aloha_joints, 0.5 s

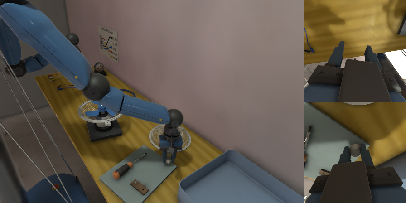R joints 32 32 41 0 -72 -91, 514 -488 49, 0 0 -100, 85 -52 0, 29. L joints 4 -8 124 0 -112 -26, 385 238 217, 8 0 -100, -37 -93 -3, 55. Torso joints 831. Base. Camera 43 -947 718, 53 68 -50, 80 -59 5
[0.076, -0.136, 2.172, 0.002, -1.958, -0.457, 0.59, 0.561, 0.551, 0.708, 0.001, -1.259, -1.586, 0.31, 0.831, 0.000, 0.000, 0.000]

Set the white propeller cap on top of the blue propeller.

[0.075, -0.135, 2.171, 0.001, -1.959, -0.456, 0.59, 0.435, 0.260, 1.315, 0.000, -1.573, -1.927, 0.26, 0.831, 0.000, 0.000, 0.000]
